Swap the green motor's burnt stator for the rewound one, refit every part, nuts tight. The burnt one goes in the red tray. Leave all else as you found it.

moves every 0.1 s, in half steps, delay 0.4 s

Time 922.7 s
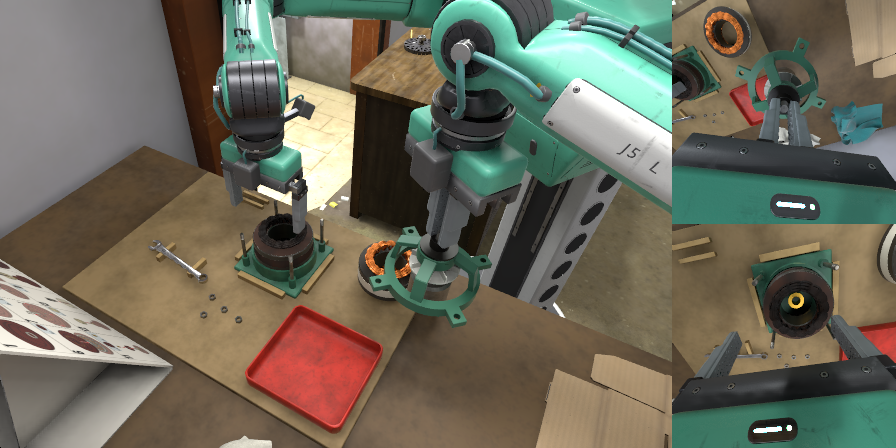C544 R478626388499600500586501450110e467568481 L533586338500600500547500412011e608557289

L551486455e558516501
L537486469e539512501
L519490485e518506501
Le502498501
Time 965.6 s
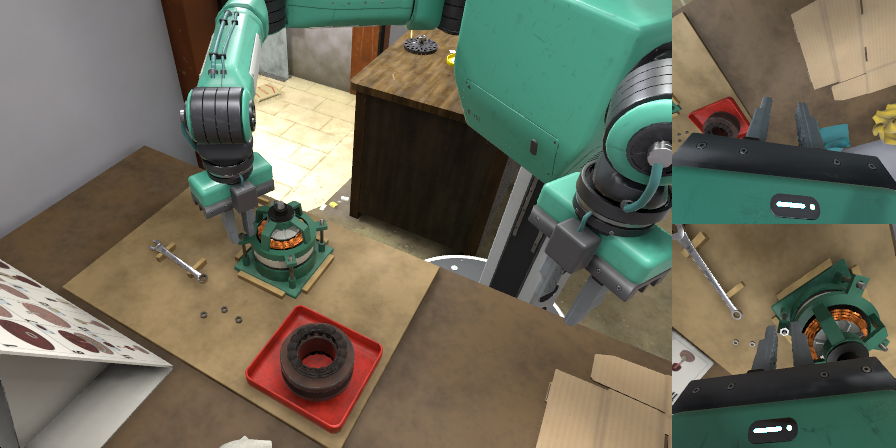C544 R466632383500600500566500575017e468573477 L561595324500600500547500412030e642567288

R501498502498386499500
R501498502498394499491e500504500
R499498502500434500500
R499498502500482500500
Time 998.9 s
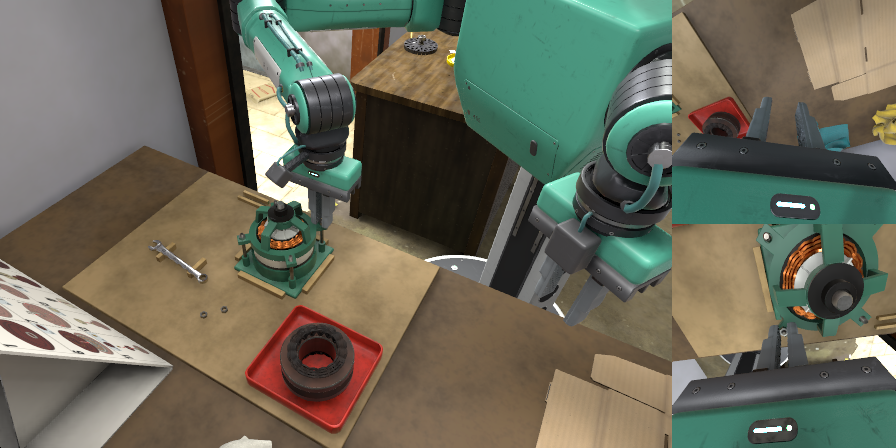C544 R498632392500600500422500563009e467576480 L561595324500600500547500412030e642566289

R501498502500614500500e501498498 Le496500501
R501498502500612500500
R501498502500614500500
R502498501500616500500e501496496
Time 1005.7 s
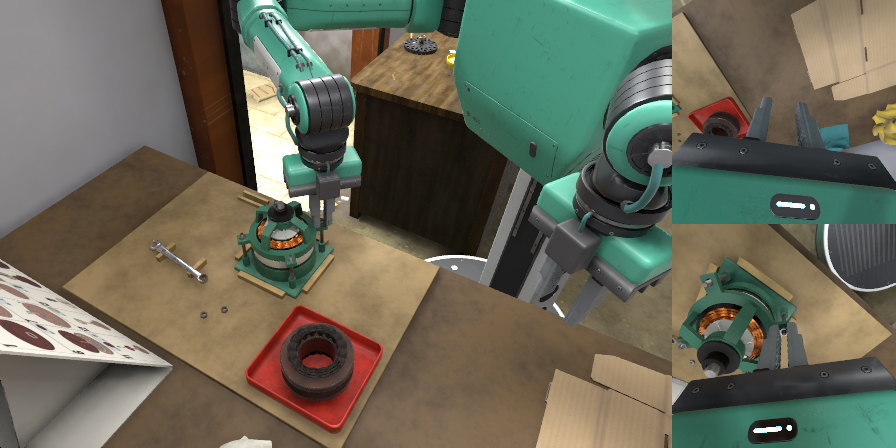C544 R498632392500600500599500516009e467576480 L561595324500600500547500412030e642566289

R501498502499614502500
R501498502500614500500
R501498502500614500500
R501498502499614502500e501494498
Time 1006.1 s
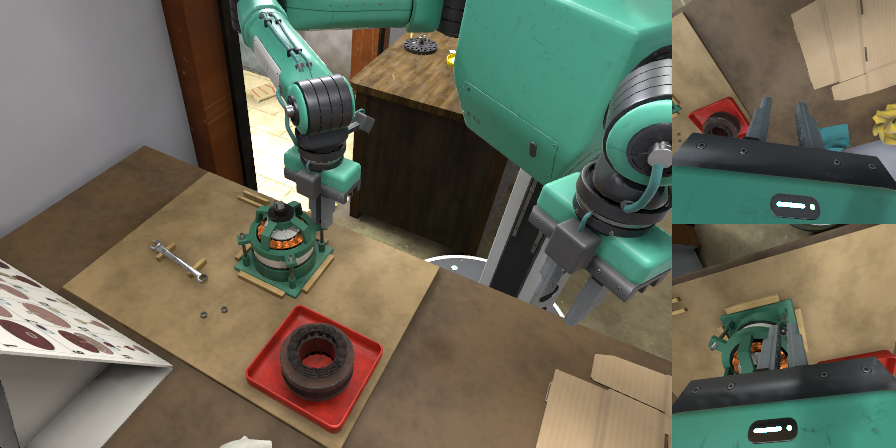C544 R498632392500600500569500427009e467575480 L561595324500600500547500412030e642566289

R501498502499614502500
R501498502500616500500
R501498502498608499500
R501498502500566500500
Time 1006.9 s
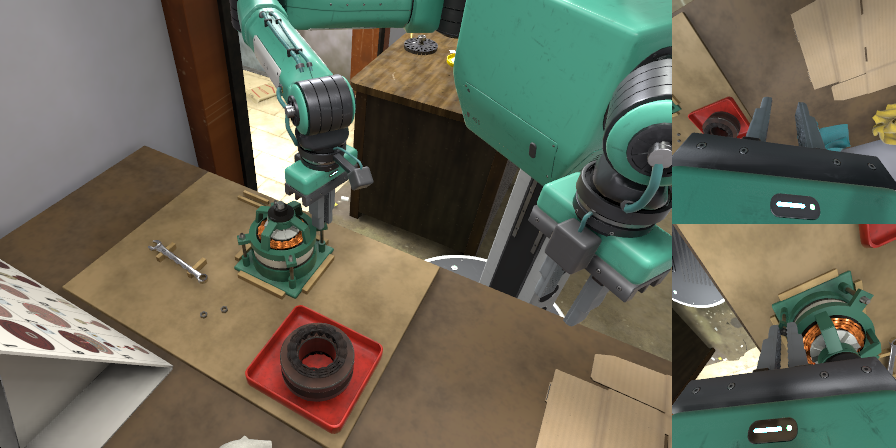C544 R498632392500600500424500435009e467575480 L561595324500600500547500412030e642566289

R501498502500482500500e501496498
R501498502500444500500
R501498502500406500500
R501500502498392499500e500502500
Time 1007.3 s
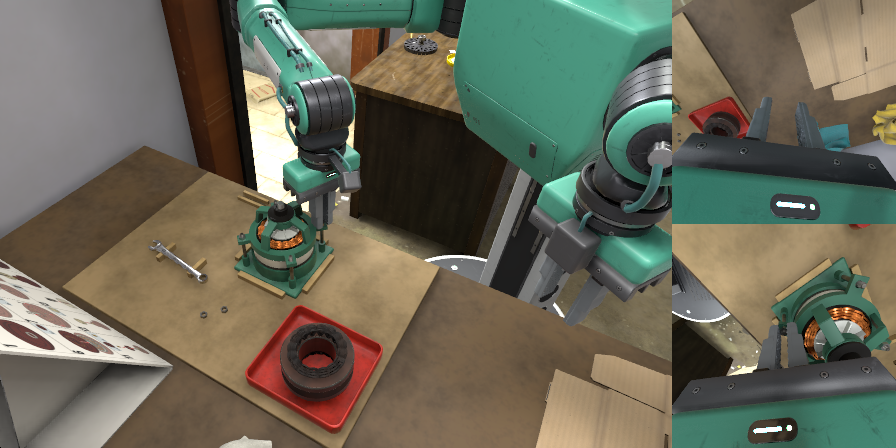C544 R498632392500600500418500442011e467575480 L561595324500600500547500412030e642566289

R501500502498390499500
R501498504500388500500
R501498504500386500500e501502498
R499498502500388500500
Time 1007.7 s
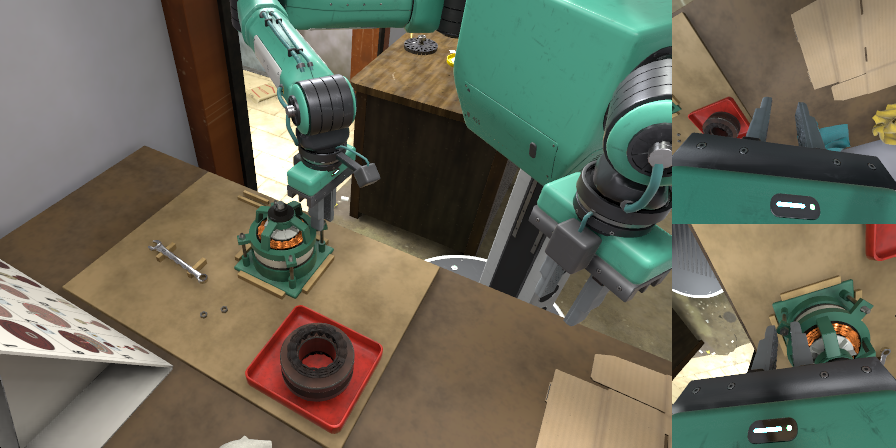C544 R498632392500600500458500409017e467575480 L561595324500600500547500412030e642566289

R499498502500388500500
R501498502500386500500e501500498
R501498502500388500500
R501498502500388500500
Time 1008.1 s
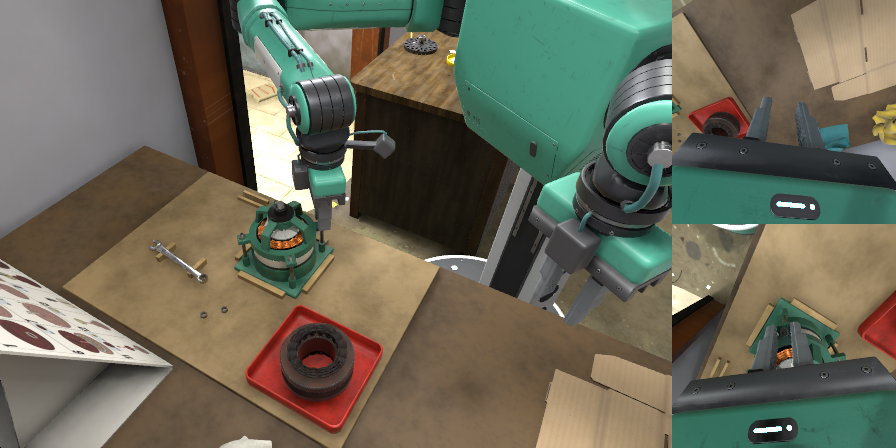C544 R498632392500600500540500409017e467575480 L561595324500600500547500412030e642566289

R499498502500388500500e501500498
R499498502500388500500
R501498502500388500500
R501498502500386500500
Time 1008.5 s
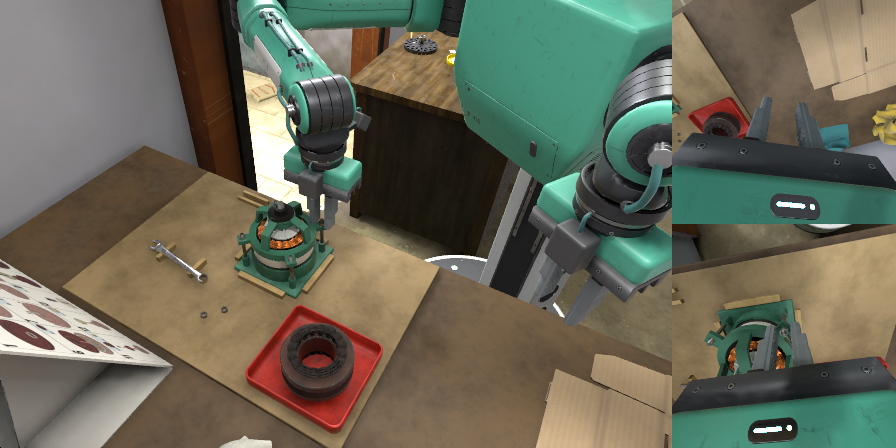C544 R498632392500600500596500471017e467576480 L561595324500600500547500412030e642566289

R501498502500386500500e501496496
R501498502500386500500
R499498502500388500500
R499498502500388500500
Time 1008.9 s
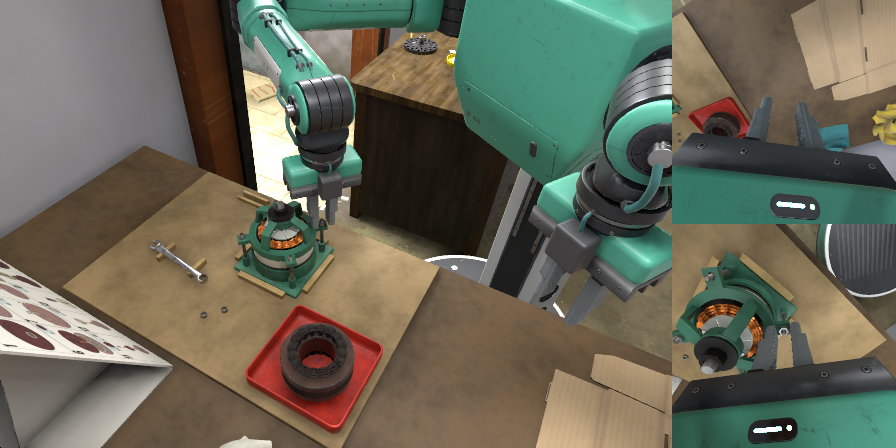C544 R498632392500600500585500553017e467576480 L561595324500600500547500412030e642566289

R501500502500386500500e499502498
R501500502500386500500 Le496500499
R501498502500388500500e501500498
R501500502501390498500
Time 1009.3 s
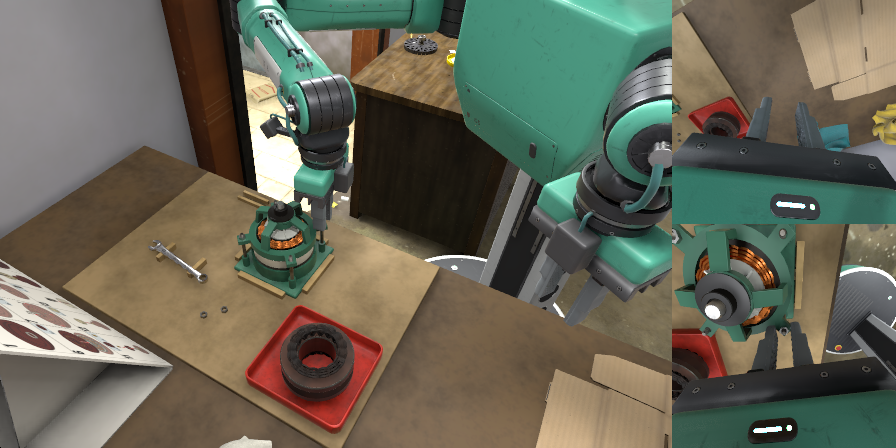C544 R498632392500600500515500599017e467576480 L561595324500600500547500412030e642566289

R501496502499396498483e499500502
R501498502498432499500
R501498502499482502500
R501498502500542500500
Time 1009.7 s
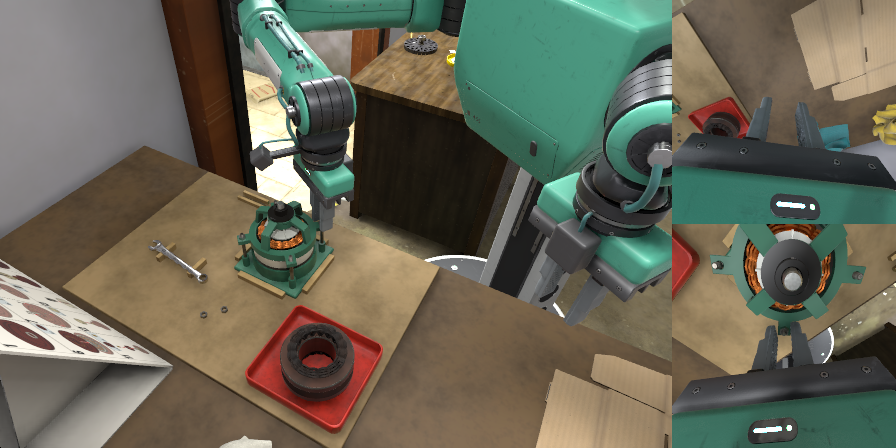C544 R498632392500600500434500575017e467576480 L561595324500600500547500412030e642566288

R501498502500590500500e500500500
R501498502500610500500
R501498502499612502500
R501498502499614502500e501498498
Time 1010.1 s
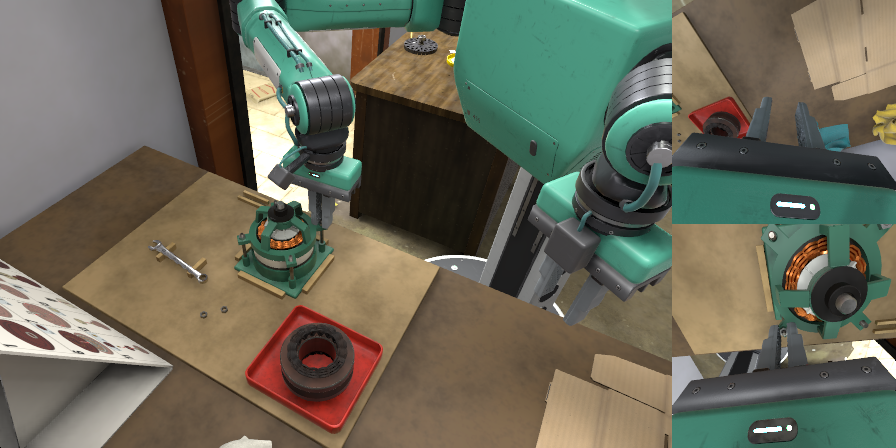C544 R498632392500600500411500545009e467576480 L561595324500600500547500412030e642566288

R501498502500612500500
R501498502500612500500e501498496
R501498502500612500500
R501498502500612500500
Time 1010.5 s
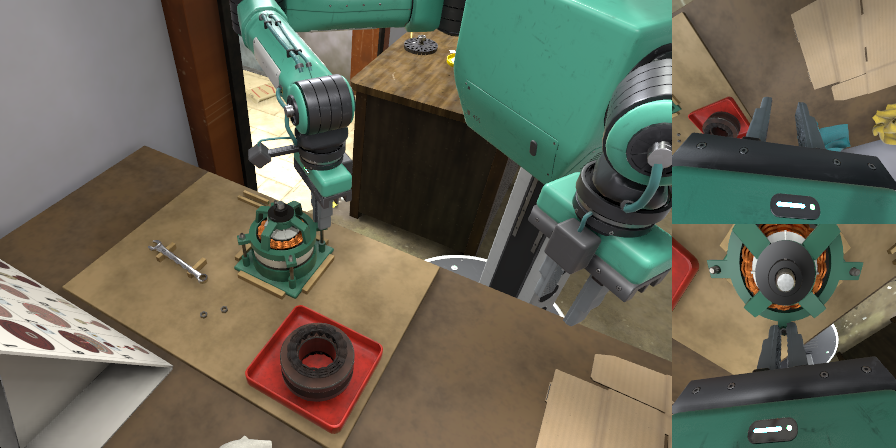C544 R498632392500600500477500597009e467576480 L561595324500600500547500412030e642566288

R501498502500614500500e501498498
R501498502500614500500
R501498502500612500500
R501498502500612500500e501498498
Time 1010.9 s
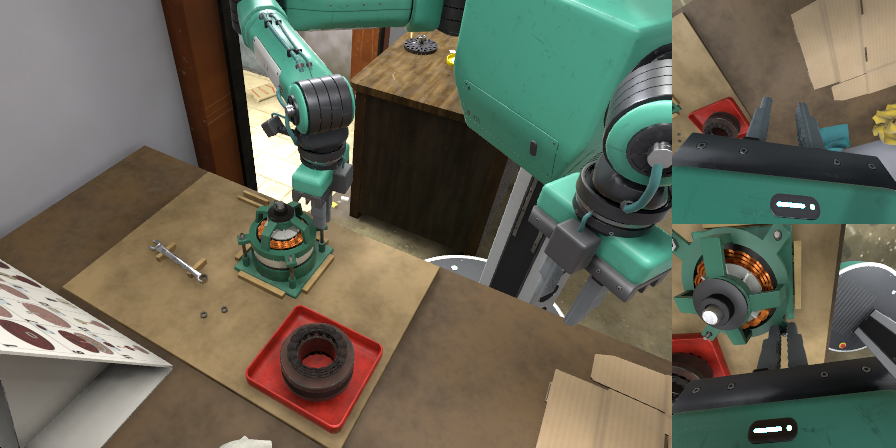C544 R498632392500600500558500581009e467576480 L561595324500600500547500412030e642566288

R501498502500614500500
R501498502500612500500
R501498502500612500500e501498498
R501498502500612500500
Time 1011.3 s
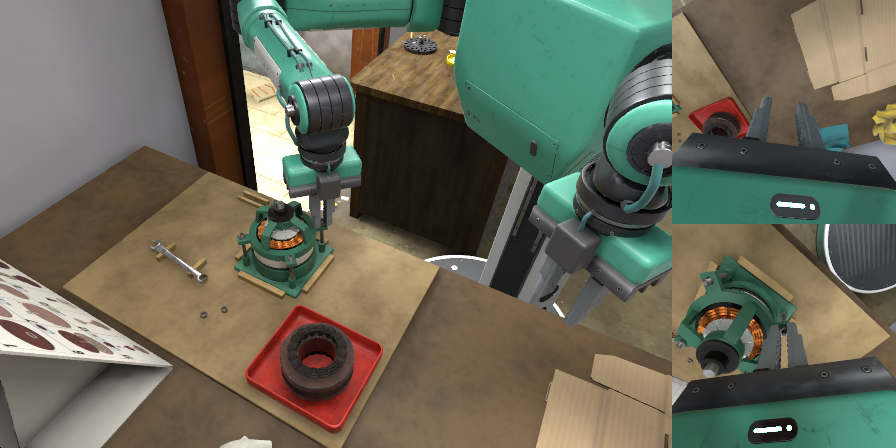C544 R498632392500600500600500508009e467576480 L561595324500600500547500412030e642566288

R501498502500612500500
R501498502500614500500e501496496
R501498502500606500500
R501498502500566500500
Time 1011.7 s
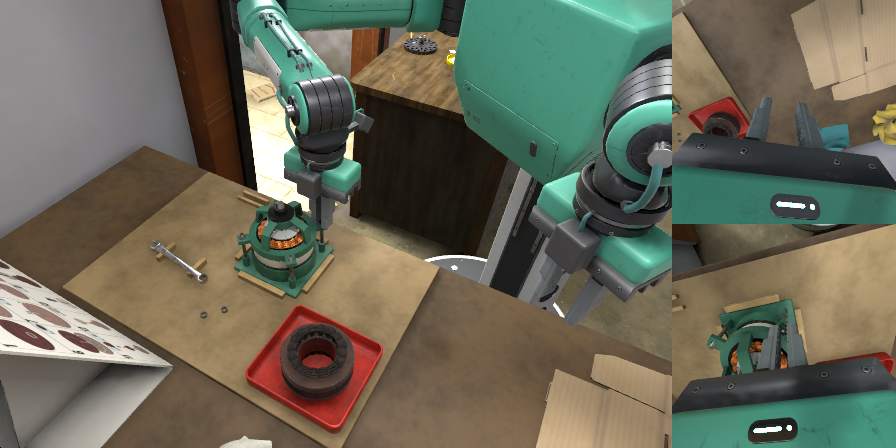C544 R498632392500600500571500430009e467575480 L561595324500600500547500412030e642566288

R501498502500524500500
hold
hold
R501498502500502500510
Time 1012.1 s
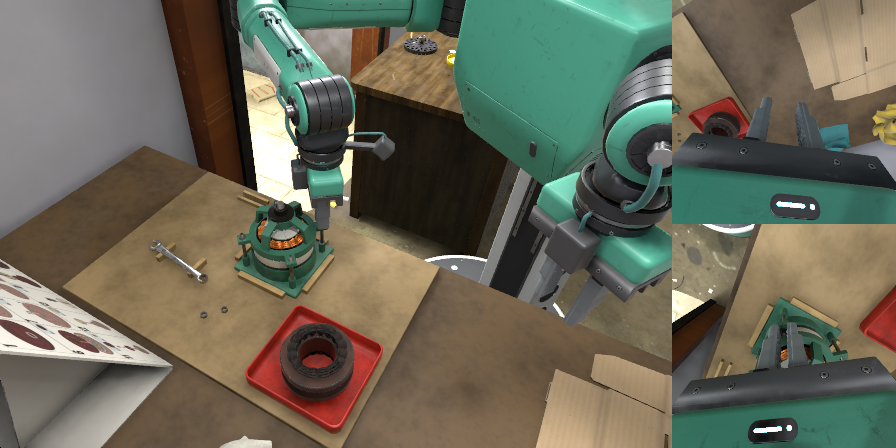C544 R498632392500600500501500400009e467575480 L561595324500600500547500412030e642567288

R501498502500502500509
hold
hold
R501494502500498500500
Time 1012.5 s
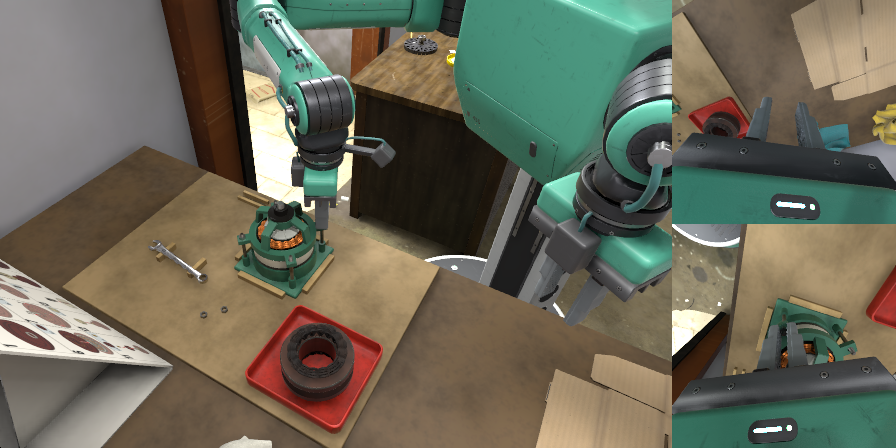C544 R498632392500600500497500400009e467575480 L561595324500600500547500412030e642567288

R502478499500488500500
R503458490500476500500
R496442472500452500500
R486438450500430500503
R463456435500416500500e515484444
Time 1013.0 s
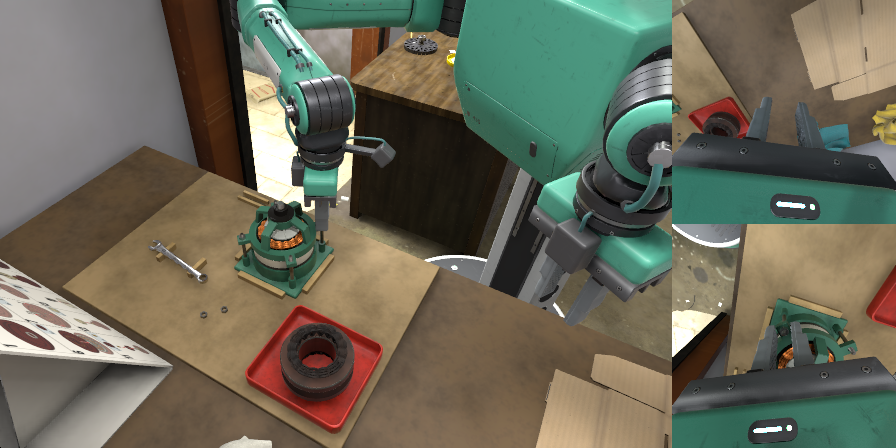C544 R498631392500600500498500400018e467574480 L561595324500600500547500412030e642567288

R441482426500408500500e517492445
R426506427498404499500e517506445
R422526432498404499500
R419542442498406501500
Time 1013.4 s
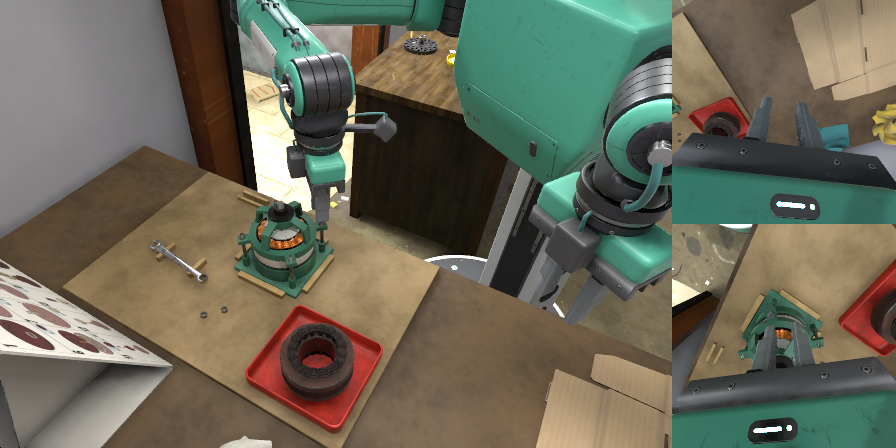C544 R496620383500600500539500408021e470569471 L561595324500600500547500412030e642566288

R420554453498406501500
R423566466498404501500e516536461
R430574477499408502500e517534465
R447568494499424502500e511534485
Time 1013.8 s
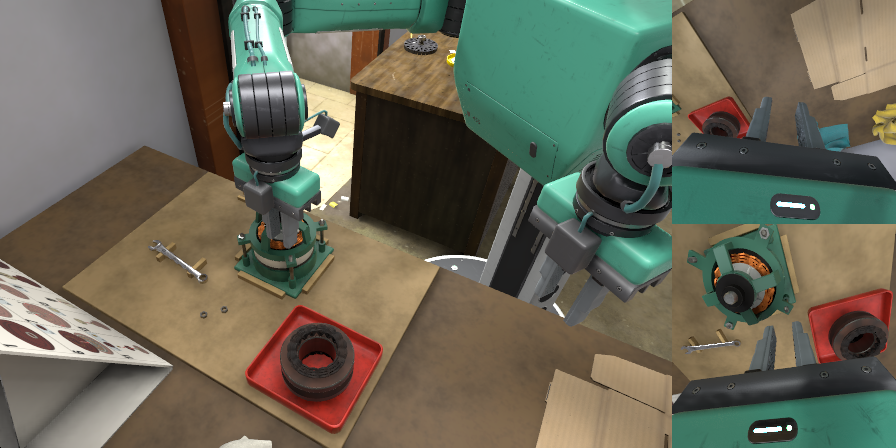C544 R479622367501600500590499457021e473573459 L561595324500600500547500412030e642566288

R466556508498442501500
R483532509498466501500
R496512507
hold
